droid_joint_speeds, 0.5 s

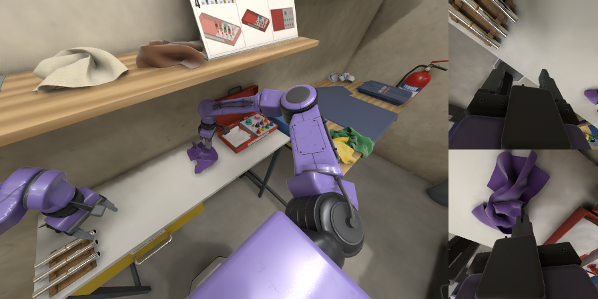R joints 114 47 47 83 -44 -77 10, 574 -309 64, 2 8 -100, 60 -80 -5, 2. L joints 108 48 73 112 70 100 -118, 457 160 131, 0 0 -100, 51 -86 0, 74. Torso joints 731. Base. Head -38 48. Camera 112 -49 615, 53 -41 -74, -62 -79 0

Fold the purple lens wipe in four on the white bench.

[0.21, 0.13, -0.02, 0.29, -0.06, -0.03, 0.38, 1.00, 0.00, 0.00, 0.00, 0.00, 0.00, 0.00, 0.00, 0.22, 0.000, 0.000, 0.000, 0.000, 0.00, 0.00]
